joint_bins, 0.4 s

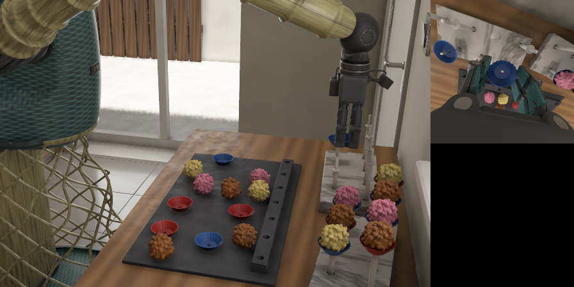R joints 124 23 33 74 -44 -66 26, 912 -247 168, 0 1 -100, -3 -100 -1, 53. Torso joints 603. Base. Camera 842 -1386 627, -18 90 -40, 98 20 0

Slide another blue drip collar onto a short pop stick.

129 130 126 135 127 133 130 112 128 128 128 128
